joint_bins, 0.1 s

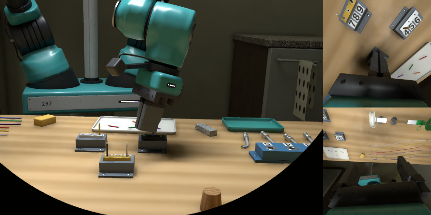R joints -8 27 82 -21 75 14, 643 -309 1145, 0 0 -100, 0 -100 0, 94. L joints -16 55 81 -9 42 -55, 724 45 873, 6 -25 -97, -97 -22 0, 2. Camera 1346 -106 1067, -93 27 -24, 27 96 3

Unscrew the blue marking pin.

128 128 128 128 128 128 255 128 127 134 117 119 166 0
